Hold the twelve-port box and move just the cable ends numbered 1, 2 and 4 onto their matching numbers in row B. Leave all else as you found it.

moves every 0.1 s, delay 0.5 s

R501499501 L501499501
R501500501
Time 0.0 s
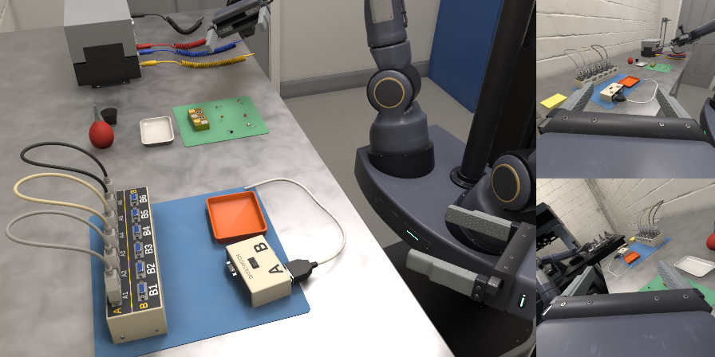C537 R482606506495507400409541508110e555568557 L547608364419507559559514579110e637580391

hold
Re498497501 L501500500e500498498
Le501496497
Re496493501 Le501494496
Re496492501 Le501494497
R501500500e495491502 Le501492496
Re494490503 Le501491495
Re493488503 Le501490494
Re492487503 Le501490494
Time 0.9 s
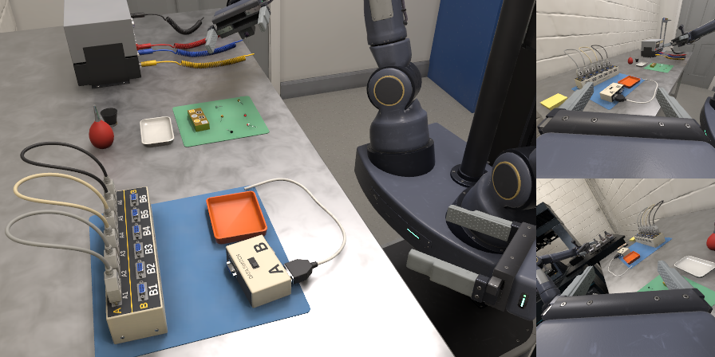C537 R482606507495507400409541507110e554567557 L547608364420507559559514579110e637579390

Re491487503 L501500501e501489493
Re490486504 Le501489493
Re489485504 Le501488492
Re489485504 Le501488491
Re488485504 Le501488491
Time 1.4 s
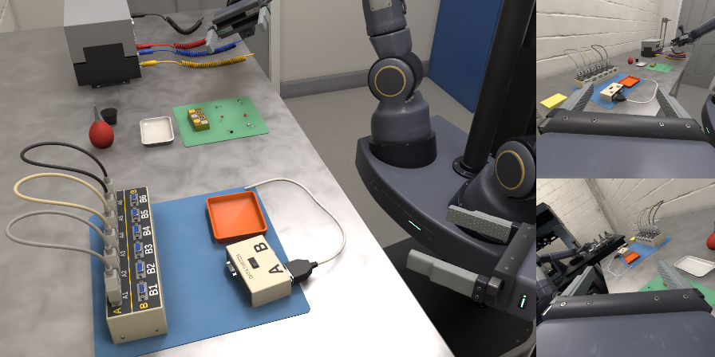C537 R482606506495507400409541507110e552562558 L547608364419507559559514579110e638575388

Re488485505 Le501488490
Re487485505 Le501488490
Re487485505 Le501489490
Re487486505 Le501489490
Re486487506 Le501489490
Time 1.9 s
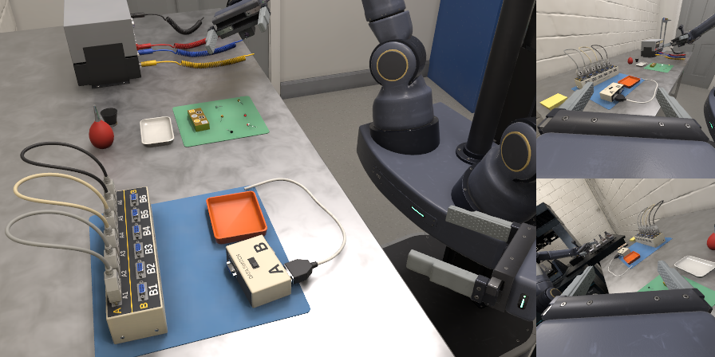C537 R482606506495507400409541507110e547554560 L547608364420507559559514579110e638569384

Re486487506 Le500489490
Re486488505 Le500490490
Re486488505 Le500490490
Re486489505 Le500491491
Re486490505 Le500491491
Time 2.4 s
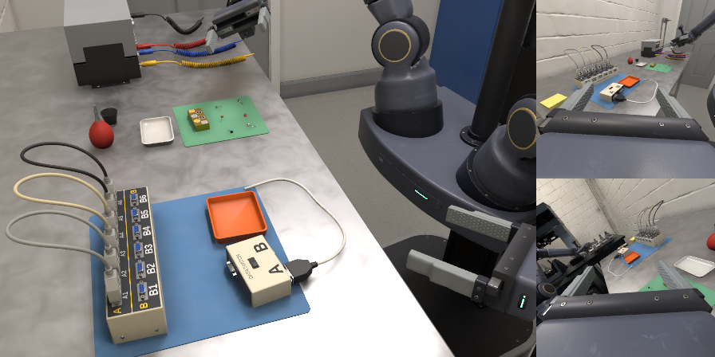C537 R482606506495507400409541507110e540547563 L547608364420507559559514579110e639563379

Re486490505 Le500492491
Re486490506 Le500492491
Re486491506 Le500492491
Re486492505 Le499492491
Re486492505 Le499492492
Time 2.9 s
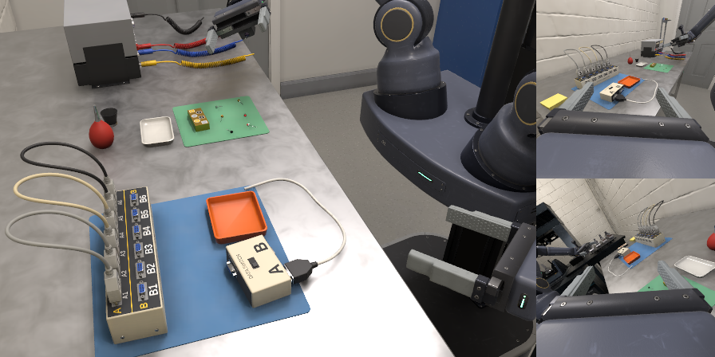C537 R482606506495507400409541507110e533540565 L547608364420507559559514579110e639558374

Re487492505 Le499493492
Re488493505 Le499494492
R501499501e490494504 Le499495494
Re492496503 L500499501e499496495
Re494496502 Le499496496
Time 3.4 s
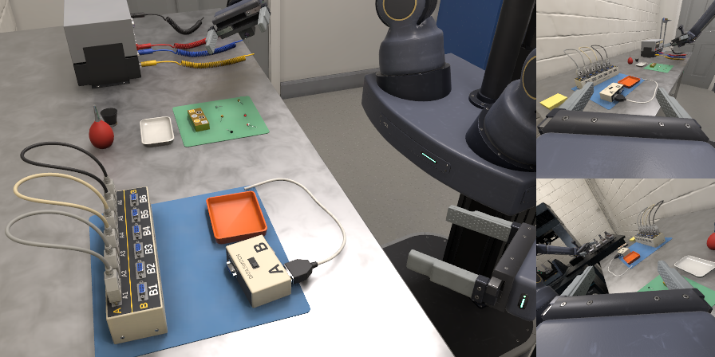C537 R482606506495507400409541507110e526535568 L547608364420507559559514579110e639554369

Re495497502 Le499496497
Re496498501 Le499497498
Re496498501 Le500498498
L501498500
hold
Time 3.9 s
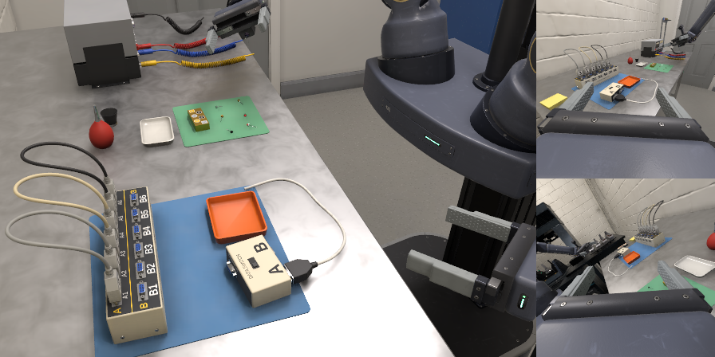C537 R482606507495507400409541507110e520532570 L547608364420507559559514579110e639551366

hold
L501499501
R501498500
hold
hold
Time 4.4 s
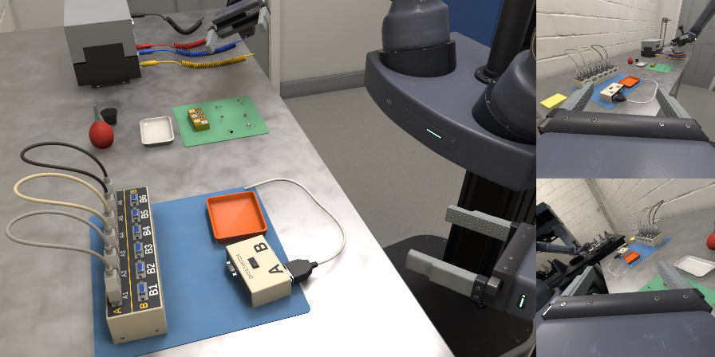C537 R482606507495507400409541507110e518531571 L547608364420507559559514579110e639550364

R498501495504501500460 L489500499497499498460
R495503489509502499460 L477502497493499495460
R493504484513504498460 L465504495489499493460
R493505481514504498460 L459507493487499492500
R491505479516505498460 L454508493486498491500
R490506477517505497460 L453508492485497490460
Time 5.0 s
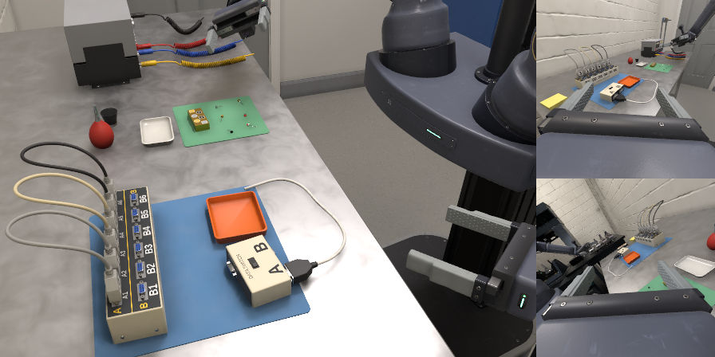C537 R482606506495507400409541508110e518531571 L547608364420508559559514579110e639550364

R489506475517506498460 L452509492485497490460
R489507473518507498468 L452510491485498490460
R487508470518507498500 L451511491485498489473
R487509468518507498500 L451511491484497489500
R485510466518508499500 L451512491484497490500
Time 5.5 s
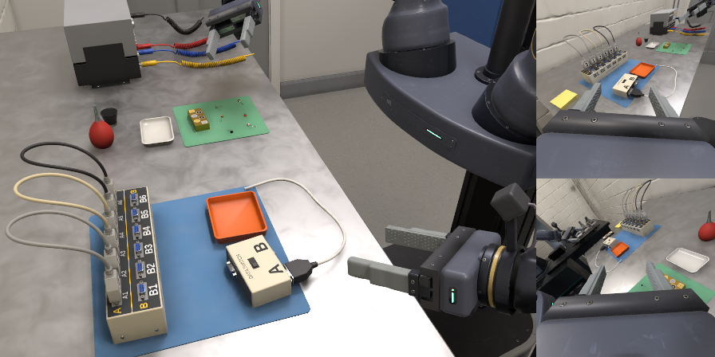C537 R477609497489531406412540524066e521523564 L527612361421530554560522577076e627546363

R484510464518509500500 L453513491485498490500
R482511460517510501500 L453514491485498490500
R481513456516511502500 L452514491485498490500
R479514454513512504500 L454514491485498490500
R479514453511512505500 L458514491486498491473
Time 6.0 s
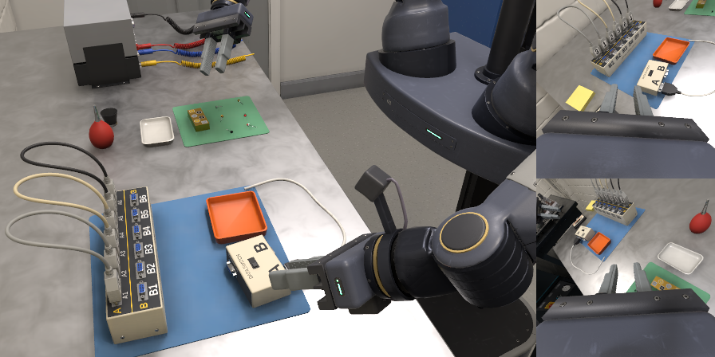C537 R471613481481559422417533545027e523517553 L501618356427557539562530572027e604543366

R479514453508511506500 L466512492488498492500
R480514452505511508500 L474510494490498494500
R480515455502510509500 L486505497494499496500
R481516457500509509473 L495502500
R484514463498508509500
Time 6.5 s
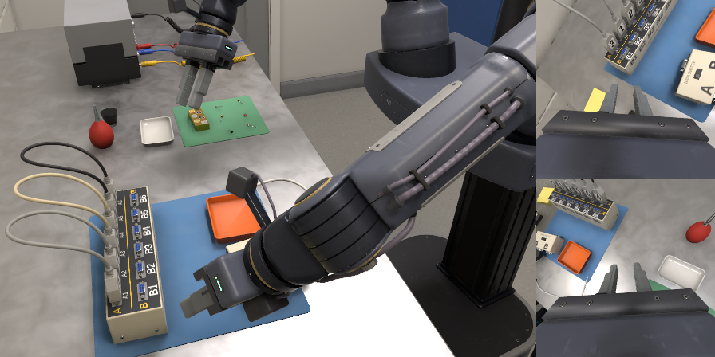C537 R460620459466577446427515567027e519516529 L477625350438576520567537565027e577547374

R488511471498507508500
R492506486
R498502495499501502500
hold
hold
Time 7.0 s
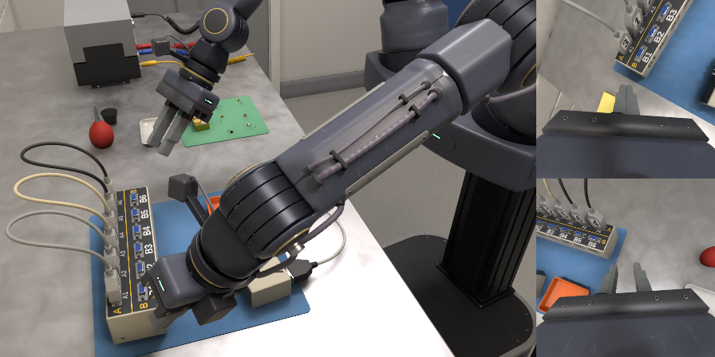C537 R450628435447573457439502579027e518524498 L467628348444582510568539562000e563554382

hold
hold
hold
hold
R501499502 L501498502
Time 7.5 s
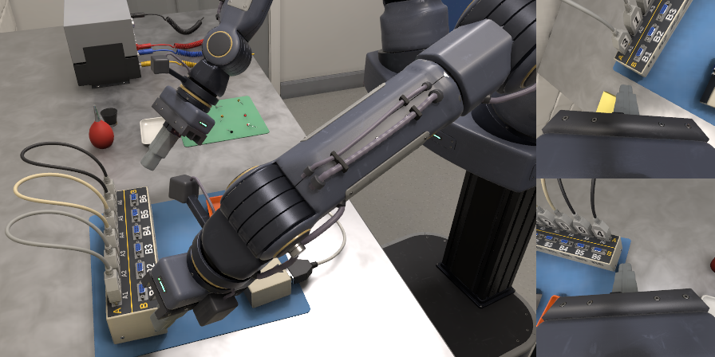C537 R448630429441569459443500582000e515530494 L467629348444582510568539562000e563554382

L502498503
hold
L501498501
hold
R500500500 L500500501
R496506496 L495507503
R491512491 L490514505
R487518487 L486521508500499500500
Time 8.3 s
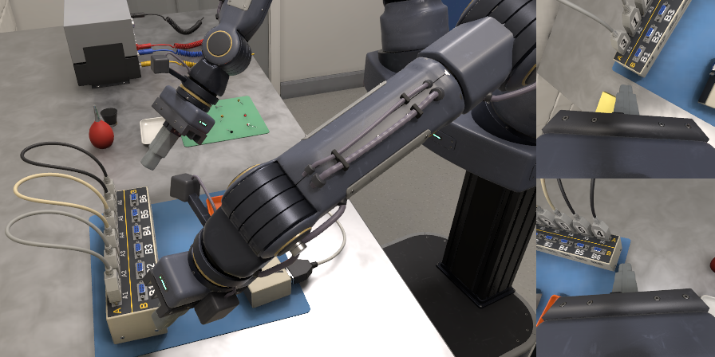C537 R448630429441569459443500582000e514530495 L467629349444582510568539562000e563554382

R487517484500500499500 L485521509
R493512485 L488514511
R499504486 L493505512500500501500
R503501490 L497499513
R505499490 L499499512
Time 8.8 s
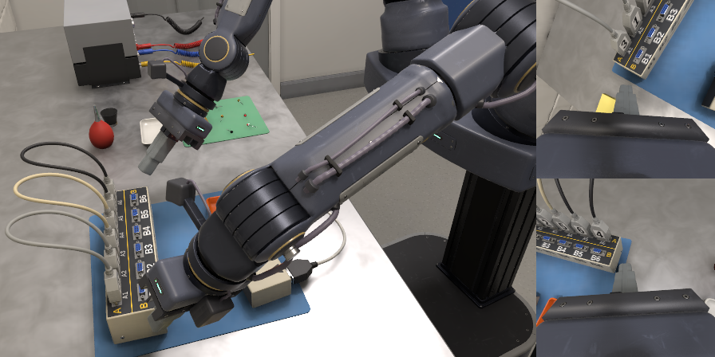C537 R446632427441569459443500582000e513533492 L465631349444582510569539562000e561557382

R510500492 L503499513
R515500494 L508499514
R523499497 L515499516
R528499498 L520499517
R531499499 L523499518
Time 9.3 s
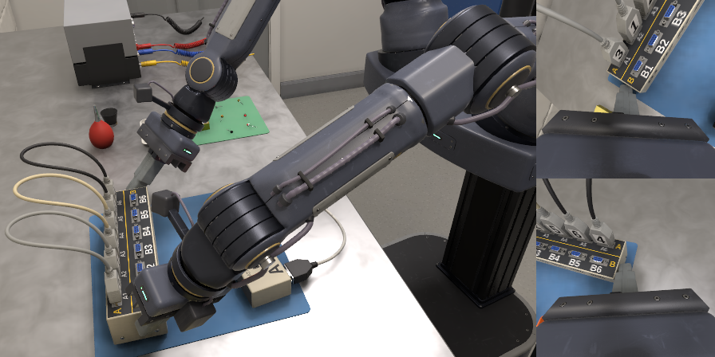C537 R442638421441570460443500582000e517540481 L460638353444582509567539563000e557562384

R531499499 L523499518
R530499499 L522499518
R529499498 L520499517
R526499497 L517499516
R522499496 L513499516
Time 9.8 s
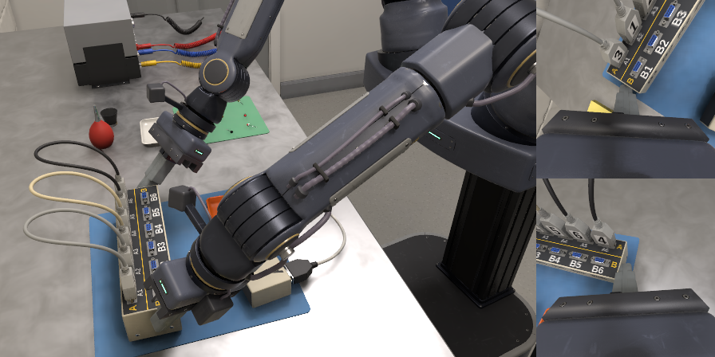C537 R447638422440570461445499583000e515538485 L466638355444582507567540563000e562554383

R514499495 L506499514
hold
L498499512
hold
R506499494 L498499510
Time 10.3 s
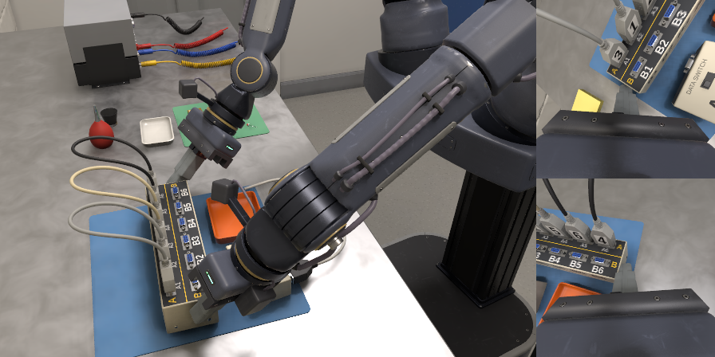C537 R459638425440570461445499583000e514534490 L478638358443582507567540563000e570545381

R504497501499496500500 L501499503502501500500
R502493509499495502500 L504496496501501499500e503504494
R509477512499496507500 L511484495497502496500e504489503
R518462508499498513500 L517471498492504492500
R526465489499498517500e519486489 L516467507488505490500
R524479470500499518500 L510472512487505489500
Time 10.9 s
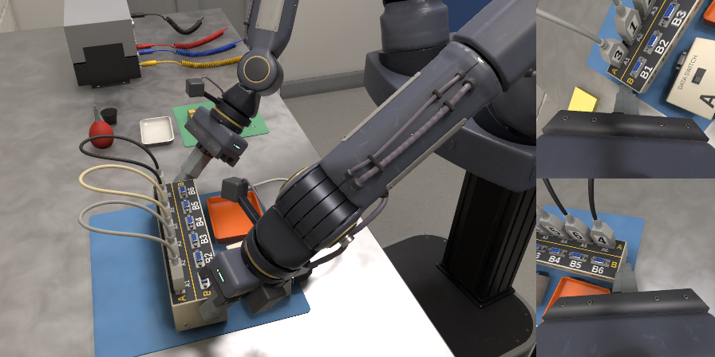C537 R461638425440570461444499583000e514533491 L480638358444582507567540563000e571544380

R522490455500499518500 L501479517487505488500
R520495450500499518500 L496484520487505488510
R520497449500499518500 L492488524487505488508
R521497449500499517500 L489489525487506488514
R518497456499499515500 L487490526486506488500
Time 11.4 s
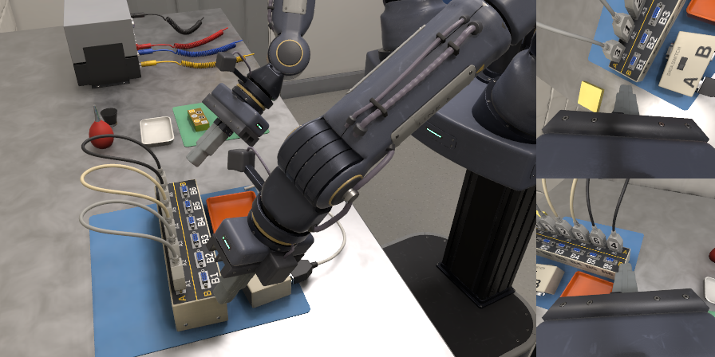C537 R468625425430557457441489580000e517527495 L485627358453588500574539554000e572535386

R513498467499499512500 L488490525486505488514
R508499482500499507500 L488490526487505489500
L488490526487505489504
L490491522489504490500
R500499501 L492493518491503492500
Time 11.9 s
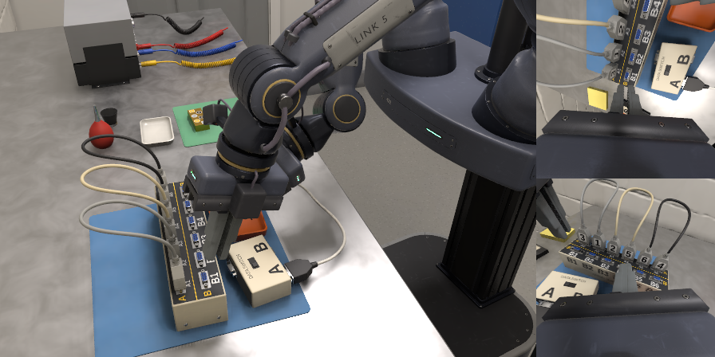C537 R479623399417534456446471579000e528538472 L482620369472595483587532538010e563527405

L497496509495502496500
L499498504
hold
R501499501
hold
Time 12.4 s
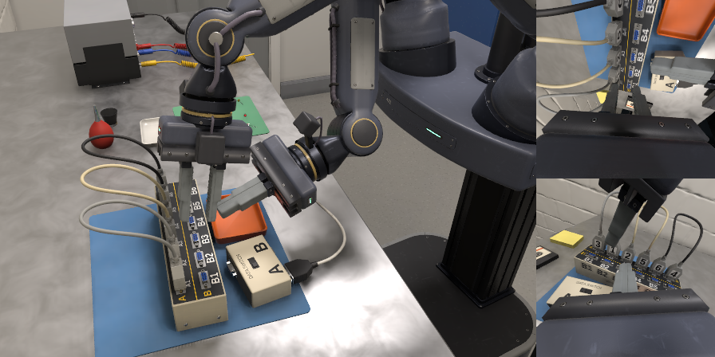C537 R481623392415526455448467579000e533544464 L476616380488593465594522525024e552530422

hold
R491502496 L494501499500500498500
R482505491e497513495 L486504496501500495500
R477509489500501500500e495518494 L481508494502501493500
R481510489 L483510492502500493500
R489513495 L490513492501499494500
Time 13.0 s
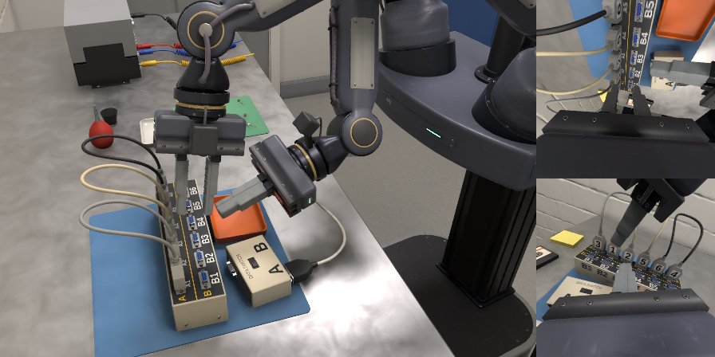C537 R481623392415526455448467579000e533544464 L475615382489592462595520523024e551531425

R498516500501500499500 L497516491500498495500
R504519503502499497500 L501517492499499497500
R506523505503499495500 L501514494
R507524505 L501509497
hold
